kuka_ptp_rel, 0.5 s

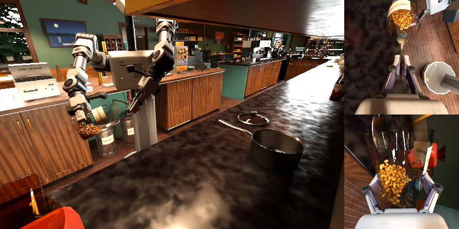R joints 117 -17 65 115 -24 -14, 818 26 175, 70 52 -50, 55 6 83, 88. L joints 130 4 74 46 -46 87, 726 167 215, 31 -54 -79, -86 -50 1, 7. Torso joints 735. Camera 1312 348 434, -92 -5 -39, -5 100 -2

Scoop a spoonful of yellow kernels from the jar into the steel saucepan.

R: PTP_REL {A1 0.05, A2 0.01, A3 0.09, A4 0.11, A5 -0.02, A6 -0.11}
R: GRIP(78.0)
L: PTP_REL {A1 -3.54, A2 -3.49, A3 -5.13, A4 1.99, A5 -0.46, A6 2.32}
L: GRIP(0.0)
